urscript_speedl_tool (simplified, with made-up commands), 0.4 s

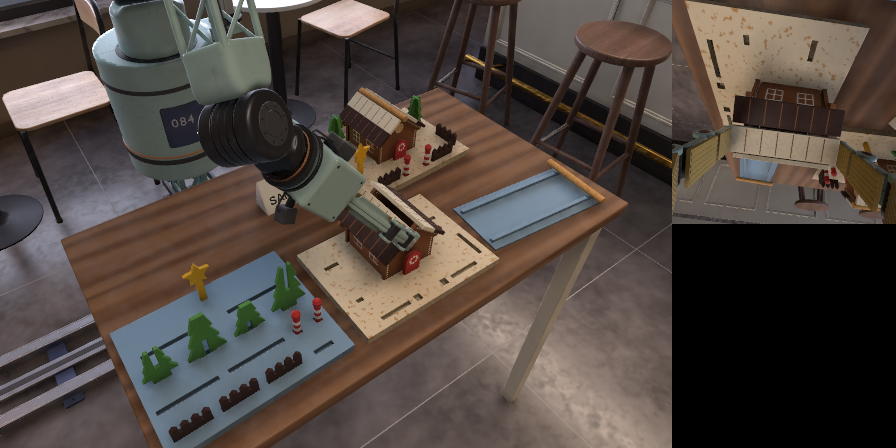R 70 608 644, 53 76 37, -57 0 82, 143. Base. Camera 723, -1 70 71, 100 1 0

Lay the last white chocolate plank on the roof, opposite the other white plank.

speedl(in_tool([0.002, 0.000, 0.005, 0.00, 0.00, 0.00]), a=5)
rq_move(54)
set_base([0.000, 0.000, 0.000])
